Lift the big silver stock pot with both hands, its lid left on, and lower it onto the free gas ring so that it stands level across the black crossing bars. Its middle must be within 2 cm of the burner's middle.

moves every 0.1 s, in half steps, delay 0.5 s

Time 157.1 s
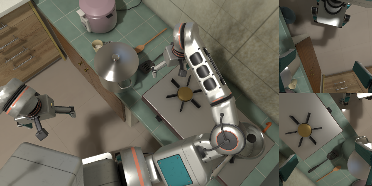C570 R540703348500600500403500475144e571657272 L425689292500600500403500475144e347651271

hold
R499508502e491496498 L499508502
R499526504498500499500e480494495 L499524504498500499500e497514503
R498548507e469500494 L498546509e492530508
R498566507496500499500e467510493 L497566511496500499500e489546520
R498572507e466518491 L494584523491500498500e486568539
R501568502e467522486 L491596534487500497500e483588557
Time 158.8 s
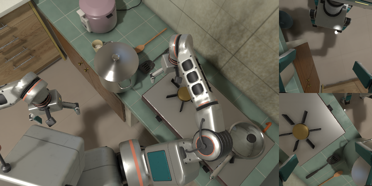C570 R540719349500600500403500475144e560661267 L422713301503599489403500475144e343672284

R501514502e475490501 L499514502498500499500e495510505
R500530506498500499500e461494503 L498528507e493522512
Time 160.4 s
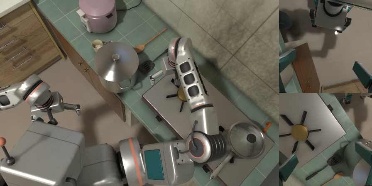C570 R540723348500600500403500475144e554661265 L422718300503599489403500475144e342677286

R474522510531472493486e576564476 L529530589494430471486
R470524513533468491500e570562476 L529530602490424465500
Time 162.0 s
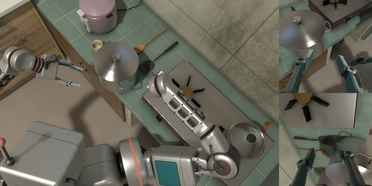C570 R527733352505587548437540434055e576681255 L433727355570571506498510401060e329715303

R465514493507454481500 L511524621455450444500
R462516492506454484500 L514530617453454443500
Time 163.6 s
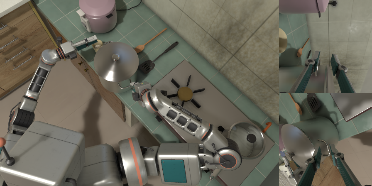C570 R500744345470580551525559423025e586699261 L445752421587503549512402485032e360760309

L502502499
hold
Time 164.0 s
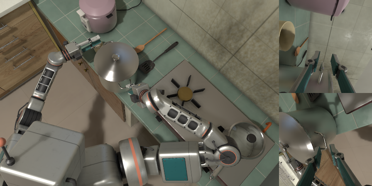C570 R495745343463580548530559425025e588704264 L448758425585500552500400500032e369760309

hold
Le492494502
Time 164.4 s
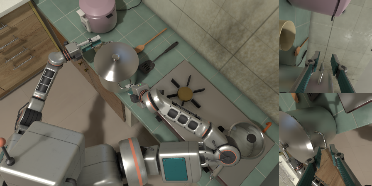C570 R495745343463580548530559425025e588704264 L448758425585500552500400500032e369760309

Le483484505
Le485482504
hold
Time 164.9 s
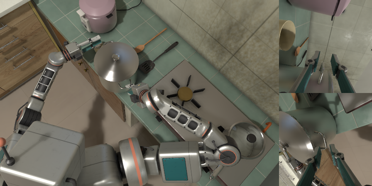C570 R495745343463580548530559425025e588704264 L448758425585500552500400500032e369759309

R490526515 L529500494e507492502
R485542527 L551500488e518500499
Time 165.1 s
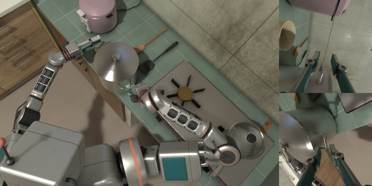C570 R495745343463580548530559425025e588704264 L448758425585500552500400500032e367758310

R481554535 L567500485e531502498
R481554535 L566500483e531504498
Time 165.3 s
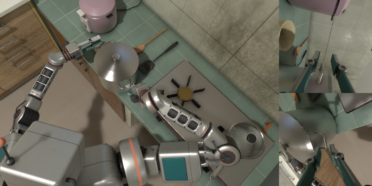C570 R495745343463580548530559425025e588704264 L448758425585500552500400500032e366757310

R481550530 L558502486499498498500e528504496
R488534522501500502500 L541500491e520504497
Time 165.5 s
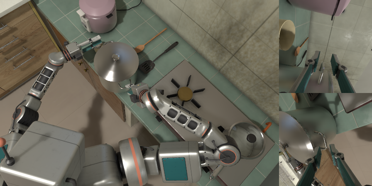C570 R495746344463580548530559425025e588704265 L449758424585500552500400500032e366756310

R491520513 L525500493e514502498
L513500496500500500500e508500500
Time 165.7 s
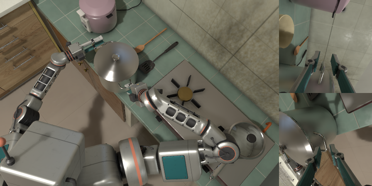C570 R494749346463580547530559425025e588704267 L453758424585500552500400500032e367755311

hold
hold
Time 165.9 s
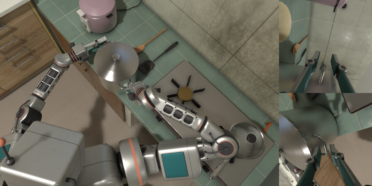C570 R492754349463580547530558425025e587704271 L459758422585500552500400500032e369756310

R500500500500500500474 L500498500500500500468
hold
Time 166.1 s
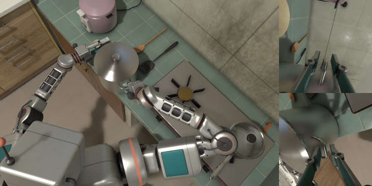C570 R491757350463580547530559425025e587704274 L462758422585500553500400500032e371756310

hold
hold
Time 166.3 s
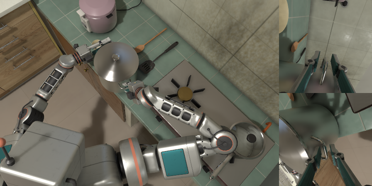C570 R491757351462580547530559425025e587704275 L463758421585500553500400500032e372756310

hold
hold
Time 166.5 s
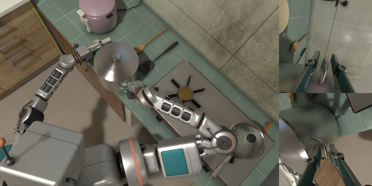C570 R491757351462579547530559425025e587704275 L463758421585500553500400500032e372756310

hold
hold
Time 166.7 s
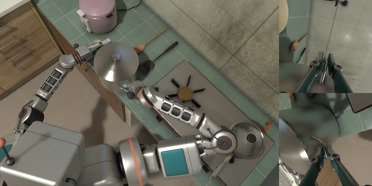C570 R491757351462580547530559425007e587704275 L463758421585500553500400500008e372756310

R500496500 L500498500
R502490501500498500500 L498490501
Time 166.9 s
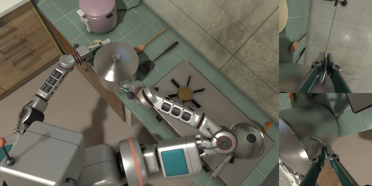C570 R491757351462580547530559425007e587704275 L463758421585499553499400500008e372756310

R507476504500494500500 L493476498499502502500
R514458506500488500500 L486460494499504502500
R524438512502480499500 L473434487501508502500
R533420514504472499500 L467414478502510499500
R541414520502468499500 L461404472501512498500
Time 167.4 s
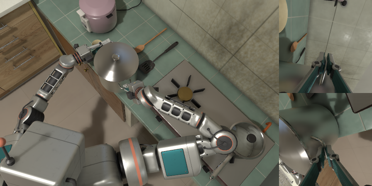C570 R491757351462580547530559425007e587704275 L463758421585499553499400499008e372757310

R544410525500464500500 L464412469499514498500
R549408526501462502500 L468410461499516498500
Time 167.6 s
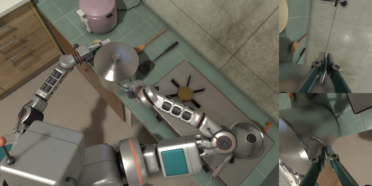C570 R491756351461580546531558425007e587704275 L463758421585500553500400500008e371757310

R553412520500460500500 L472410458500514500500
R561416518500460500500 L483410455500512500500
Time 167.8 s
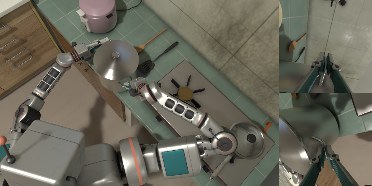C570 R493752352459580544535558427009e588706274 L460753421586501552501400500009e368754311

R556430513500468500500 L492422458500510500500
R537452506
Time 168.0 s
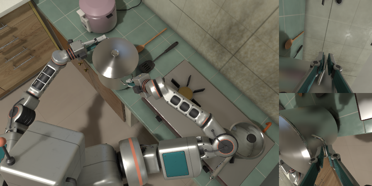C570 R497745354455580540542558430012e588707273 L457746419587500549501400500012e363751311

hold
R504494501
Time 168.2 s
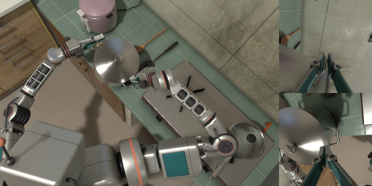C570 R500737356451580536549559435000e588707273 L455739416589500545500400500012e359748312

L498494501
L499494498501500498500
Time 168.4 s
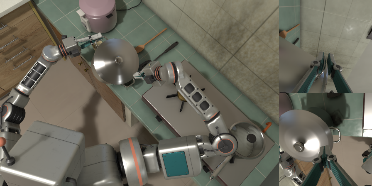C570 R505731358448580530555559441000e588706274 L454732412591501542501400500012e354744312

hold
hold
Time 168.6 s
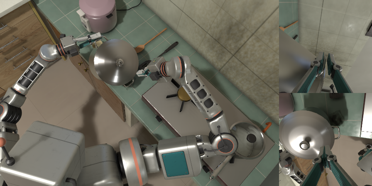C570 R508727358446579527558559444000e587704274 L454728410591501540501400500012e352741311

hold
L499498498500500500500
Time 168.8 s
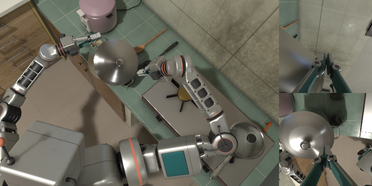C570 R508727358446580527559559444000e587704274 L454728410591501540501400500008e351740311

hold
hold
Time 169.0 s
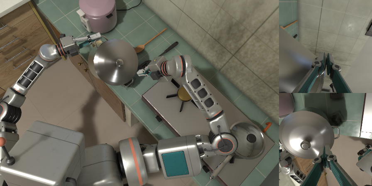C570 R509727358446580527559559444000e587704274 L454728410592501540501400500008e351741311

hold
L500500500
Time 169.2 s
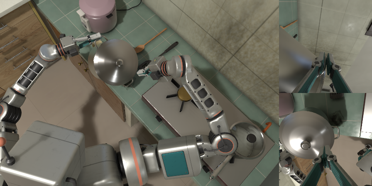C570 R508727358446580527559559444000e587704274 L454728410592501540501400500008e351741311

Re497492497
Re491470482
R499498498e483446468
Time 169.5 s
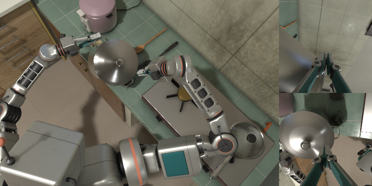C570 R509727358446580527558559444000e587704274 L454728409592501540501400499008e351741311

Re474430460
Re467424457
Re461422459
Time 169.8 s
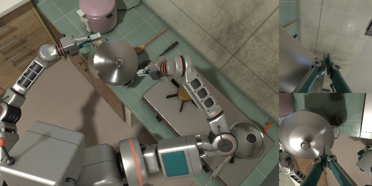C570 R508727358446580527559559444000e587704274 L454728410592501540501400500008e351741311

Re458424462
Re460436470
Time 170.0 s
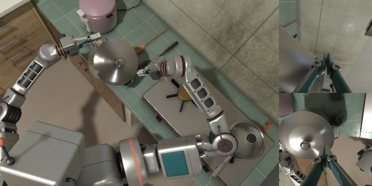C570 R508727358446580527559559444000e587703273 L454728410592501540501400500008e351741311

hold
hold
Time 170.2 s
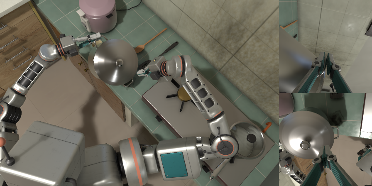C570 R508727358446580527559559444000e585698270 L454728410592501540501400500008e351741311

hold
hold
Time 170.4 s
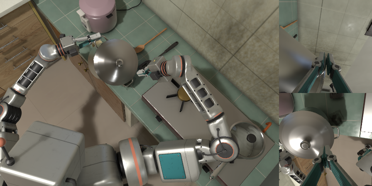C570 R508727358446580527559559444000e582691267 L454728410592501540501400500008e351741311

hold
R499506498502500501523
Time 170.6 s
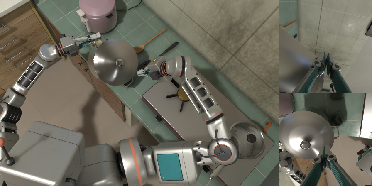C570 R508727358446580527559559444000e579686264 L454728410592501540501400500008e351741311

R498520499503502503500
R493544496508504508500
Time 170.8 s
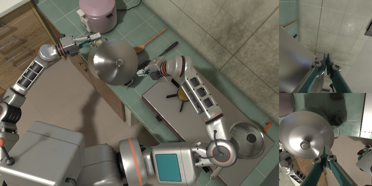C570 R508727358446580527559559444000e577684263 L453728410592500540501400500008e351741311

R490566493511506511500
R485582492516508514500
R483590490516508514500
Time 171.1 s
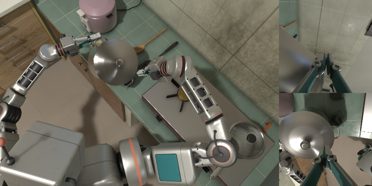C570 R508727358446580527559559444000e577683263 L454728410592501540501400500008e351741312

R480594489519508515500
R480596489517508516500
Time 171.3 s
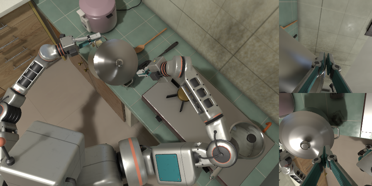C570 R508727358445579528558559444007e578684263 L454728410592501540501400500008e351741312

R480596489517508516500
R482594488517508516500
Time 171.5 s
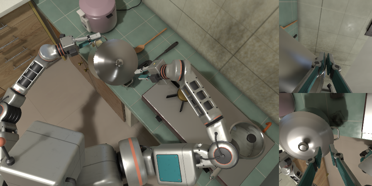C570 R508732358444577530556562445023e580688261 L453728410592501540501400500008e351741312

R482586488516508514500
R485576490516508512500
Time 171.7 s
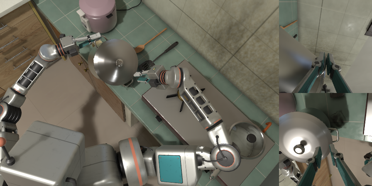C570 R506739357442573535552567447023e583692259 L454728410592501540501400500008e351741312

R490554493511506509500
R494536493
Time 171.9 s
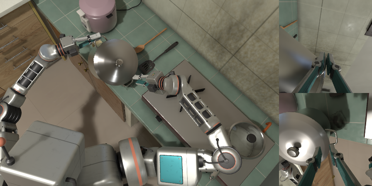C570 R505747356439569540548572449023e585696256 L454728410592501540501400500008e351741312

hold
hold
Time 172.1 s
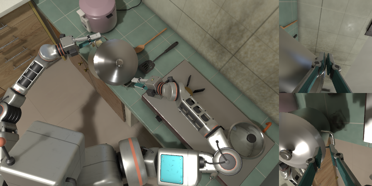C570 R503754356437564544543576452023e587700255 L454728410592501540501400500008e351741312

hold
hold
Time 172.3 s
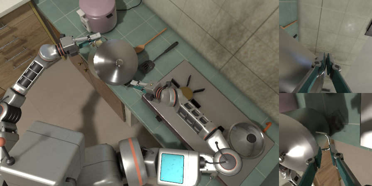C570 R502761355436559548539580454023e588702254 L454728410592501540501400500008e351741312

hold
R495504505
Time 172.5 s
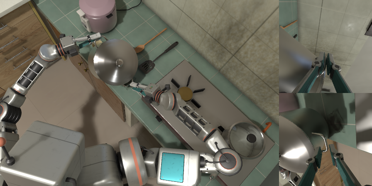C570 R501765354435557551537582456023e588704253 L454728410592501540501400500008e351741312

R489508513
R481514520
